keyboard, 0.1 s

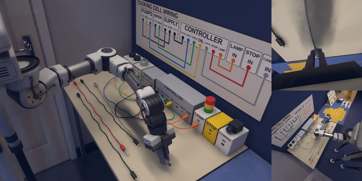R 106 663 530, 22 94 -26, 78 -1 63, 13. Base. Camera 715, 0 56 83, 100 0 0

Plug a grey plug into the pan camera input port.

> d7 r8 w2 q4 x13
